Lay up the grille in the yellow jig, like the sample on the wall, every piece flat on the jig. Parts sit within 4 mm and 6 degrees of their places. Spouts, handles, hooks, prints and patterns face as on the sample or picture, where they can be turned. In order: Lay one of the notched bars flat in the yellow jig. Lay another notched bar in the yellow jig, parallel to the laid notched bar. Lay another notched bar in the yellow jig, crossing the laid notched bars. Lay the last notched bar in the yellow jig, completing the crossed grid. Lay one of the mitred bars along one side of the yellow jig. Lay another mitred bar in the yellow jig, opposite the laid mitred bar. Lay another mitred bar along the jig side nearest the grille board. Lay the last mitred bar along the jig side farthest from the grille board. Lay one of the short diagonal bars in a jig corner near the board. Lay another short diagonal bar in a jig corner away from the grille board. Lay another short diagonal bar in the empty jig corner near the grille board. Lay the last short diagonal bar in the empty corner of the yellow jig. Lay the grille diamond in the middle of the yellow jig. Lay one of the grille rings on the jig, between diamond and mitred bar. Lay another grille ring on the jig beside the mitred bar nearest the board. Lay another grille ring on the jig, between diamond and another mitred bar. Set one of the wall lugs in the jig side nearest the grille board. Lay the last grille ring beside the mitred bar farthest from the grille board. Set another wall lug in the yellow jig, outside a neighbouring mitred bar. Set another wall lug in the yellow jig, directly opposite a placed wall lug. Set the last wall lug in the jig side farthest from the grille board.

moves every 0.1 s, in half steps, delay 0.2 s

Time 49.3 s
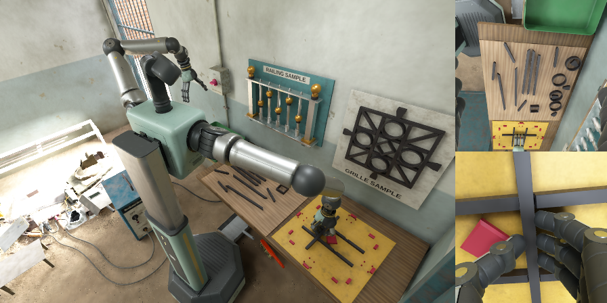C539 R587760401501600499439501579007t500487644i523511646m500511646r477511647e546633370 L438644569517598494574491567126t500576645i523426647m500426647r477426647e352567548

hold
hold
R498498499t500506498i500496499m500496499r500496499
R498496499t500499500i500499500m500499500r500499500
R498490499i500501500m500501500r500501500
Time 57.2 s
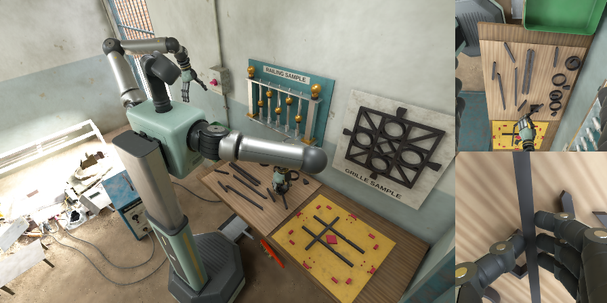C539 R551749459500600499400500499007t500486644i523511646m500511646r477511647e558639399 L438644569518598494574491567126t500576645i523426647m500426647r477426647e352567548

R570498391498538499500
R571498393499536497500
R570496395501536498500
R571496393500538500500
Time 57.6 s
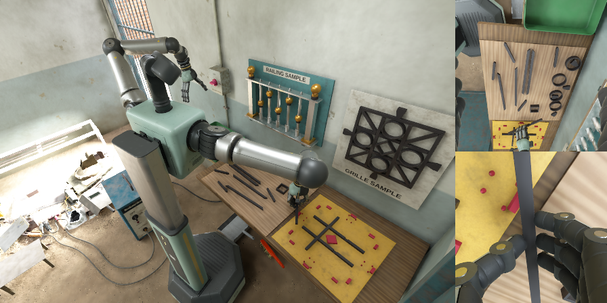C539 R566749435500600498404500527007t500486644i523511646m500511646r477511647e551634380 L438644569518598494574491567126t500576645i523426647m500426647r477426647e352567549

R569496392500538500500
R571498393499538497500
R568500394499536497500
R568502394500536500500
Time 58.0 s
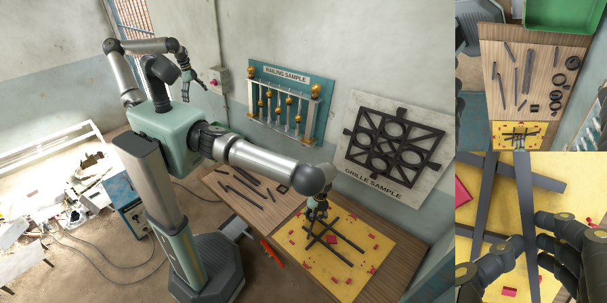C539 R582749412500600498415500553007t500486644i523511646m500511646r477511647e545631369 L438644569517598494574491567126t500576645i523426647m500426647r477426647e352567549

R561504406500534500500
R551508421498528499500
R537514441498522499500
R525516459500514500500
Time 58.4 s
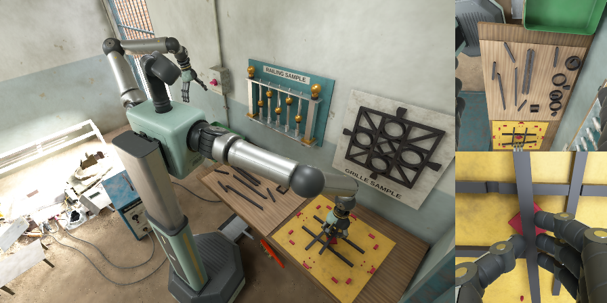C539 R596751391499600498432501573007t500486644i523511646m500511646r477511647e544630368 L438644569517598494574491567126t500576645i523426647m500426647r477426647e352567549

R513518480501506498500
R501518494
R496510500
R496500500
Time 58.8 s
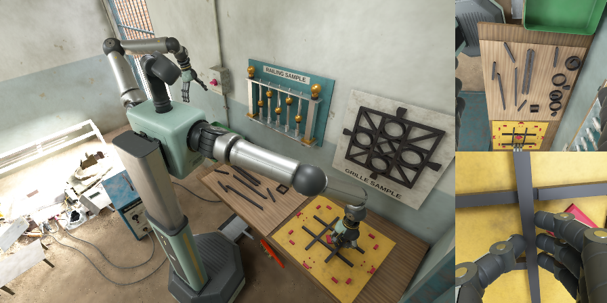C539 R602755383499600499439501579007t500486644i523511646m500511646r477511647e546633371 L438644569517598494574491567126t500576645i523426647m500426647r477426647e352567549

hold
hold
hold
R496496502501500498500
R495498504503500495500
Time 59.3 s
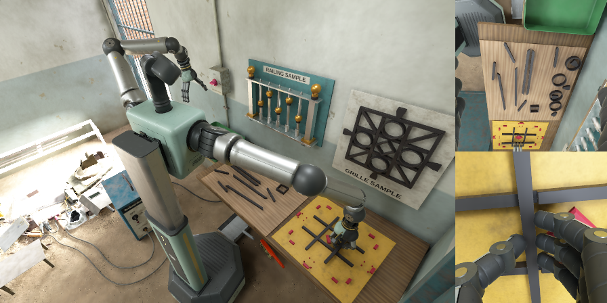C539 R601757383500600498438501579007t500486644i523511646m500511646r477511647e546633371 L438644569517598494574491567126t500576645i523426647m500426647r477426647e352567549

R494502501
R496504500
R497506501r500492496
R497508501
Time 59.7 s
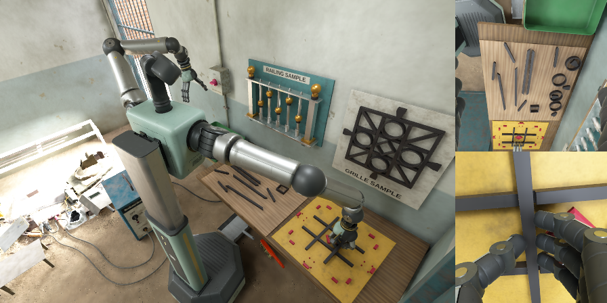C539 R601758383502600500438501579007t500486644i523511646m500511646r477511647e546633370 L438644569517598494574491567126t500576645i523426647m500426647r477426647e352567549

R497506501
R498504499
R497502498
R497502498
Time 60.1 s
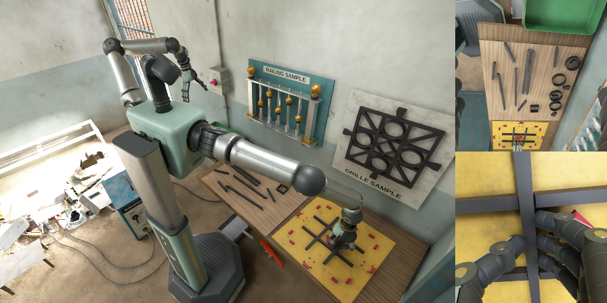C539 R601760384502600500438501579007t500486644i523511646m500511646r477511646e546634372 L438644569517598494574491567126t500576645i523426647m500426647r477426647e352567549

hold
R497500501
R497498501
hold
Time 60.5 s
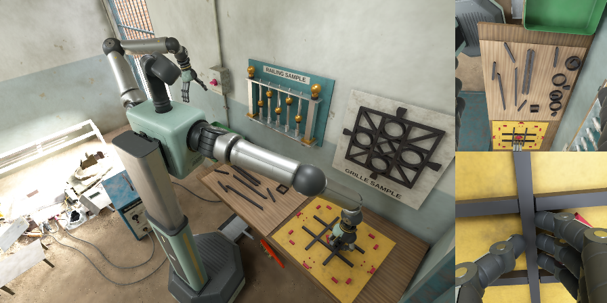C539 R601761383502600500438501579007t500486644i523511646m500511646r477511646e547634372 L438644569517598494574491567126t500576645i523426647m500426647r477426647e352567549

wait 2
Rt500509496i500495498m500495498r500494497
R497494501t500503499i500498500m500498500r500498500
R497490501t500499500i500501500m500501500r500501500
R498484499
R498472499i500501500m500501500r500501500
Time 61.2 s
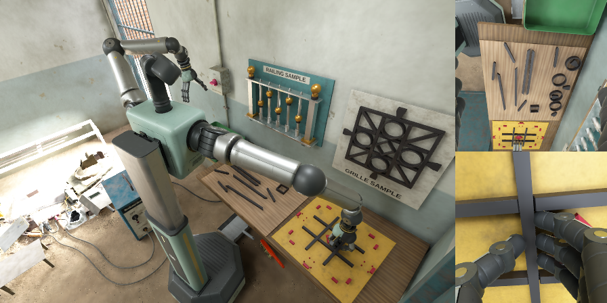C539 R601761383502600500438501579008t500486645i523511646m500511646r477511646e547634372 L438644569517598494574491567126t500576645i523426647m500426647r477426647e352567549

R494464501t500499500i500501500m500501500r500501500
R479460515500492500500t500497500i500505500m500504500r500504500
R458460530500482500500m500504500r500504500
R433466550500470500500m500504500r500504500
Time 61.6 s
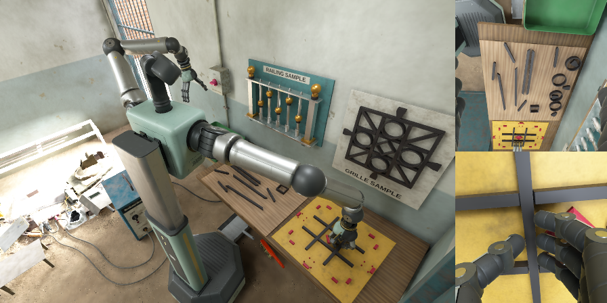C539 R601756384502600500438501579009t500485645i523512647m500512646r477512646e545632370 L438644569517598494574491567126t500576645i523426647m500426647r477426647e352567549

R412474566500458500500t500498500
R399482576500454500500
R398490578499454502500
R397496579499452502500
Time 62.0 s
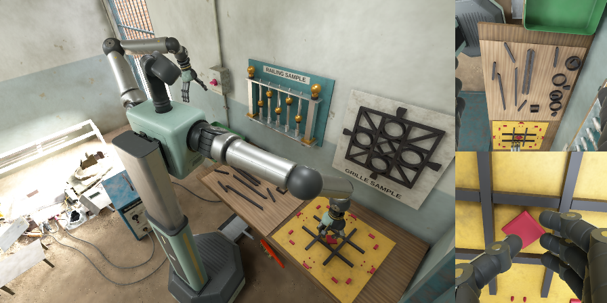C539 R588749394502600500423501564016t500482645i523517647m500516646r477516646e540626363 L438644569517598494574491567126t500576645i523426647m500426647r477426647e352567549

R395498581499452502500
R397498579500452500500
R397498579500452500500
R395498578499452502500
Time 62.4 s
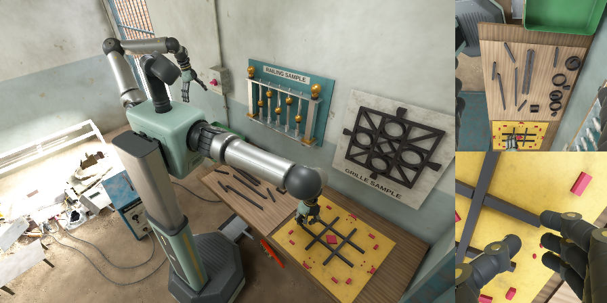C539 R566748411501600500406501533018t500481645i523517647m500517646r477517646e539625362 L438644569517598494574491567126t500576645i523426647m500426647r477426647e352567549

R398498578499452502500
R394500580500452500500
R398500578500454500500e542548573
R398498578499452502500e545552594
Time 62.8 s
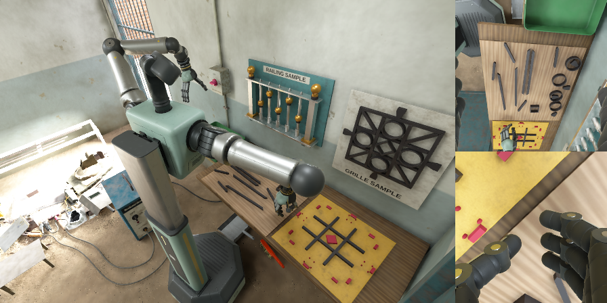C539 R544748429500600500400500497018t500481645i523517647m500517646r477517646e545631369 L438644569517598494574491567126t500576645i523426647m500426647r477426647e352567549

R397498579499450502500e544558615
R395502578499452502500e537562634
R399502576500454500500
R407504570498458499500
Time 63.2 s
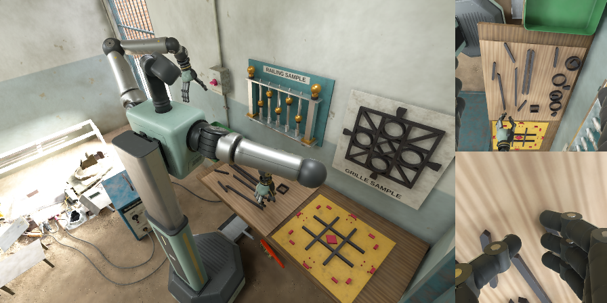C539 R522748446500600500408500461018t500481645i523517647m500517646r477517646e554642388 L438644569517598494574491567126t500576645i523426647m500426647r477426647e352567549

R418510560498464499500e504538646
R438514544500472500500e496514620
R458516530500480500500e495502588
R477516514e496504545
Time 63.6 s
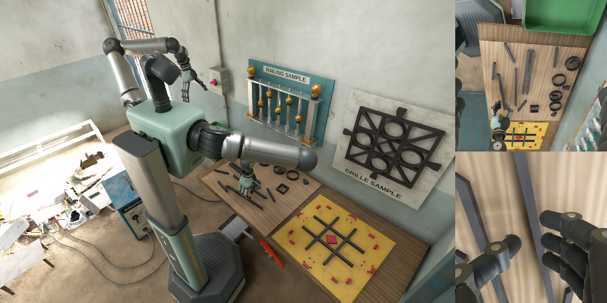C539 R502750461500600499424499434018t500481645i523517647m500517646r477517646e557654420 L438645569517598494574491567126t500576645i523426647m500426647r477426647e352567549

R493516503e496508510
Re499504497
hold
R501500498
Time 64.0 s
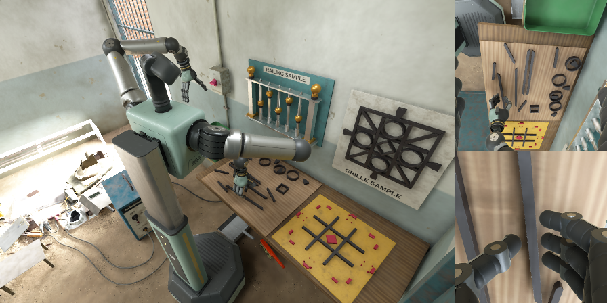C539 R497753466501600499431499428018t500481645i523517647m500517646r477517646e556655432 L438645569518598494574491567126t500576645i523426647m500426647r477426647e352567548

hold
hold
R498498499
hold
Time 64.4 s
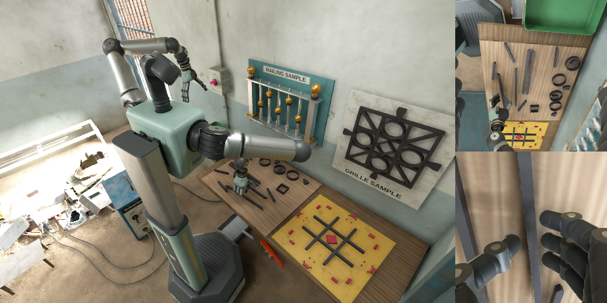C539 R497754465500600499431499428018t500481645i523517647m500517646r477517646e556655431 L438644569518598494574491567126t500576645i523426647m500426647r477426647e352567548

R498504499
R499514497
R499520497500498500500
R499522497
R498518499
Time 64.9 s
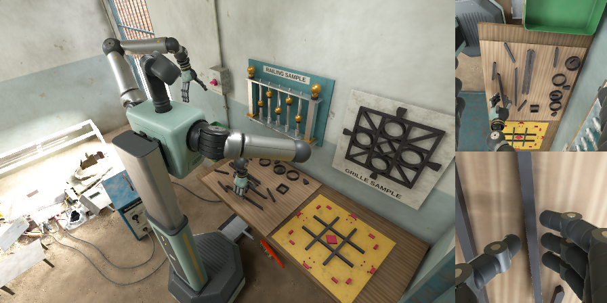C539 R497755466500600499431499428018t500481645i523517647m500517646r477517646e556656431 L438644569518598494574491567126t500576645i523426647m500426647r477426647e352567548

R498514499
R499508497
hold
R498500499
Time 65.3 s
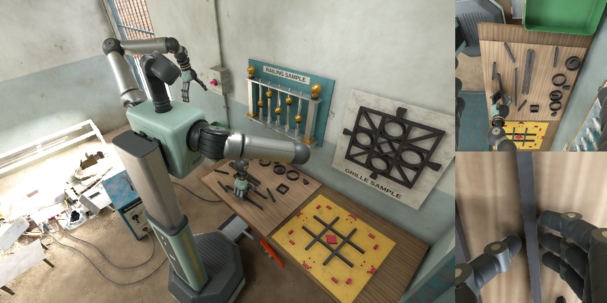C539 R497759465500600499431499427018t500481645i523517647m500517646r477517646e555658431 L438644569518598494574491567126t500576645i523426647m500426647r477426647e352567548

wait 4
R499500497
hold
hold
hold
R501500498t500503500i500497500m500497500r500497500
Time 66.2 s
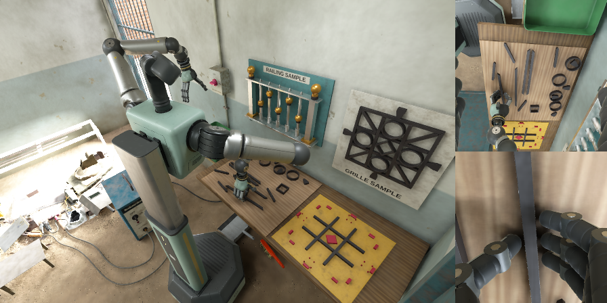C539 R497760465500600499431499427018t500481645i523517647m500517646r477517646e555658430 L438644569518598494574491567126t500576645i523426647m500426647r477426647e352567548

R501502498t500505500i500495500m500495500r500496500
Rr500496500
Rt500505500i500495500m500495500r500495500
Rt500505500i500495500m500495500r500495500
Rt500501500i500495500m500499500r500495500
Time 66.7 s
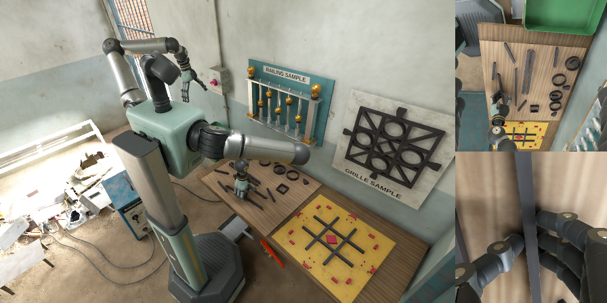C539 R497760465500600499431500427011t500484645i523513647m500513647r477514646e555658430 L438644569518598494574491567126t500576645i523426647m500426647r477426647e352567548

Rt500503498i500498499m500498499r500499499
Rt500509496i500497498m500496498r500497498
Rt500514494i500495497m500494497r500495497
R499500497t500514494i500494497m500494497
R498494496r500494498
R498484496m500494498
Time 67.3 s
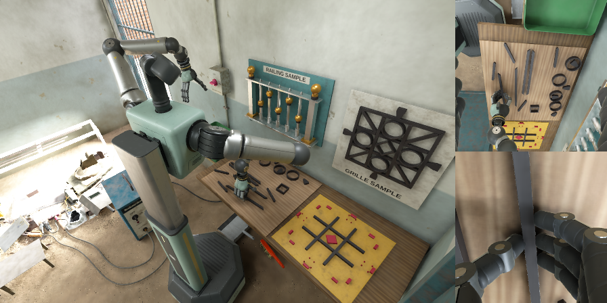C539 R497760465501600499431500427008t500486644i523511646m500511646r477511646e555658430 L438645569518598494574491567126t500576645i523426647m500426647r477426647e352567549

R498472499i500493498
R500464496
R514460478500502500500
R532464456
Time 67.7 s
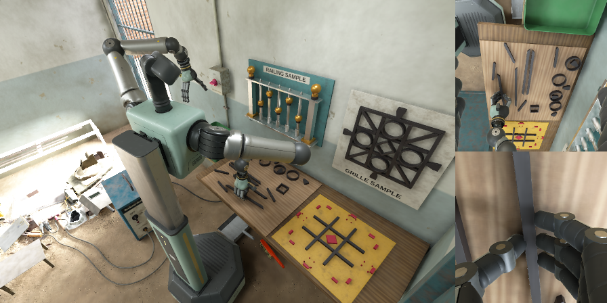C539 R497757465500600499431499427007t500487644i523511646m500511646r477512646e555657430 L438644569518598494574491567126t500576645i523426647m500426647r477426647e352567548

R549474432502502501500
R560484419502504501500
R567488412500504500500
R567492412500504500500
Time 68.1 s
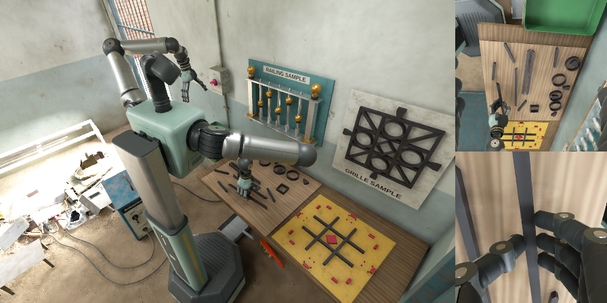C539 R503751457500600499430499428007t500487644i523511647m500511647r477512646e558650416 L438645569518598493574491567126t500576645i523426647m500426647r477426647e352567548

R565496414501504498500
R565498414501504498500
R567498412500504500500
R567498412498504499500
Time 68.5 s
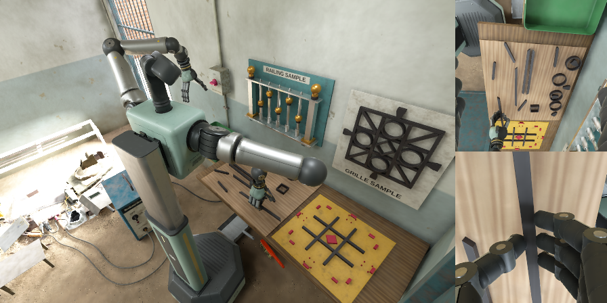C539 R518749438500600499428499431007t500487644i523511647m500511647r477512647e552639384 L438644568518598494574491567126t500576645i523426647m500426647r477426647e352567548

R567496412
R567496412501504498500e439464431 Le503500502
R567498412e444474439
R565498414500504500500
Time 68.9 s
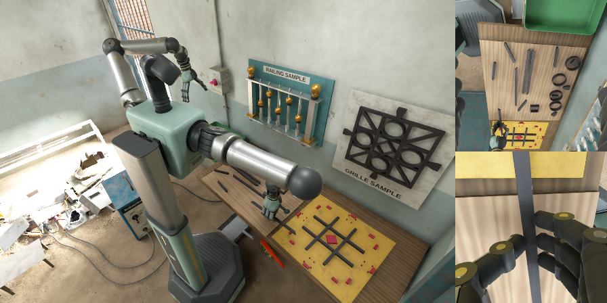C539 R532749419500600498426499433007t500487644i523511647m500511647r477512647e540628363 L438644569518598494574491567126t500576645i523426647m500426647r477426647e352567549

R564498412498504499500
R565496414498504499500
R565498411500504500500e476490482
R564502415501504498500e481494486
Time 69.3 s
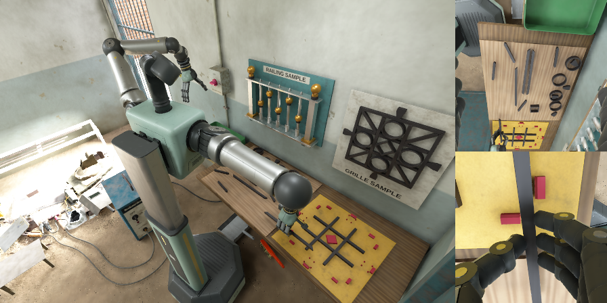C539 R547750400500600499424499435007t500487644i523511647m500511647r477512647e529622353 L438644569518598494574491567126t500576645i523426647m500426647r477426647e352567549

R560506419499504497500e495498497
R555508423498504499500e503502502
R543512442
R530516460
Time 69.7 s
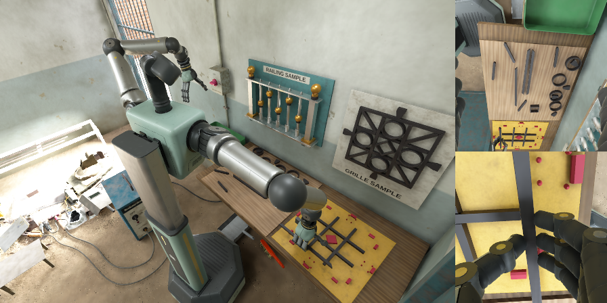C539 R561751381500600498422499438007t500487644i523511647m500511647r477512647e526620350 L438644569517598494574491567126t500576645i523426647m500426647r477426647e352567549

R511520479
R501518494
R497510501
hold
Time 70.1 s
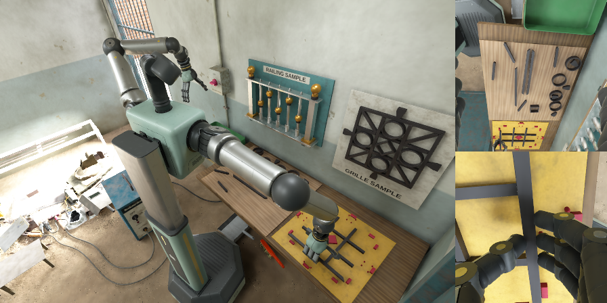C539 R568755372499600498421498438007t500487644i523511647m500511647r477512647e528622352 L438644569517598494574491567126t500576645i523426647m500426647r477426647e352567549

hold
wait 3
R496496502
hold
Rt500511495i500493496m500493497r500493497
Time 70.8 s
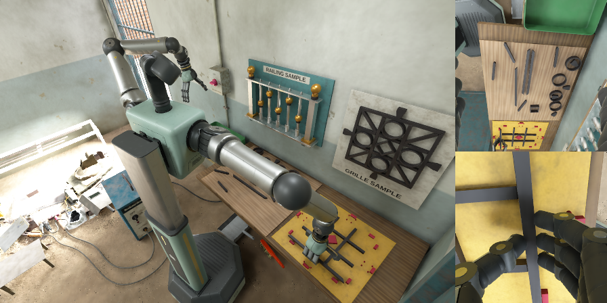C539 R568757372500600498421498438007t500487644i523511647m500511647r477512647e529623353 L438644569517598494574491567126t500576645i523426647m500426647r477426647e352567549

hold
hold
R497498501500502500500
hold
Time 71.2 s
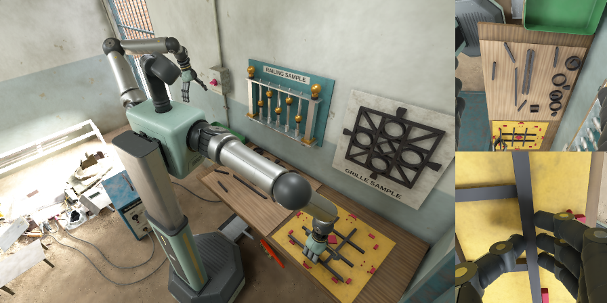C539 R568757372500600498421499438007t500487644i523511646m500511646r477512646e529623353 L438644569517598494574491567126t500576645i523426647m500426647r477426647e352567549

R497502501500502500500
R498504499
R497506501
R497504501
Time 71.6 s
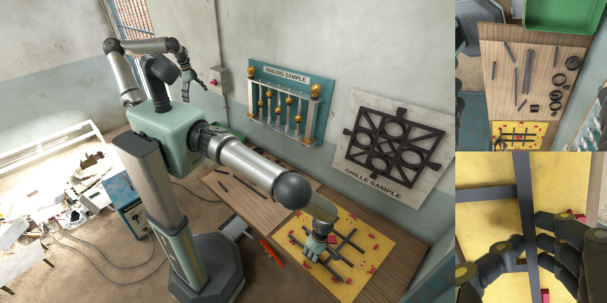C539 R568757372499600498421498439007t500486644i523511646m500511646r477511646e530623353 L438644569517598494574491567126t500576645i523426647m500426647r477426647e352567549

R497504501
R498504499
R497506501
R497506501
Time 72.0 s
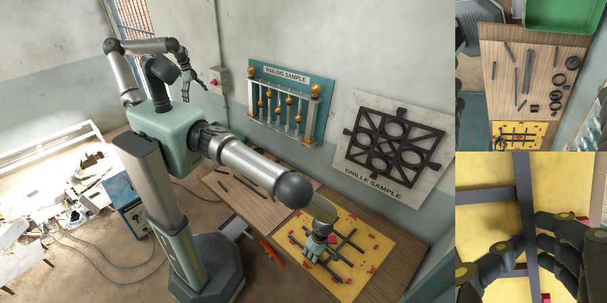C539 R568759372499600498420498439007t500487644i523511646m500511646r477512646e531624354 L438644569517598494574491567126t500576645i523426647m500426647r477426647e352567549

R497504501
hold
hold
Rt500506498i500497499m500497499r500496499
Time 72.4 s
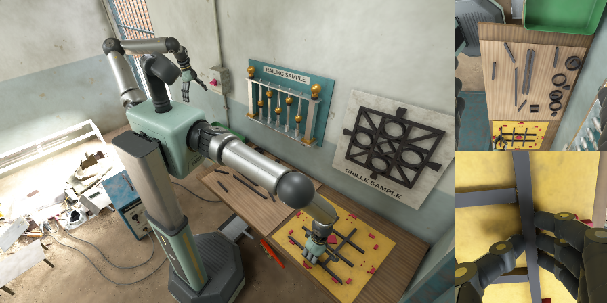C539 R568761372499600498421498439007t500486644i523511646m500511646r477511646e532625355 L438644569517598494574491567126t500576645i523426647m500426647r477426647e352567549

Rt500501500i500500501m500500501r500500501
R498492499t500499500i500501500m500501500r500501500
R498484499
R498474499t500499499i500501499m500501499r500501499
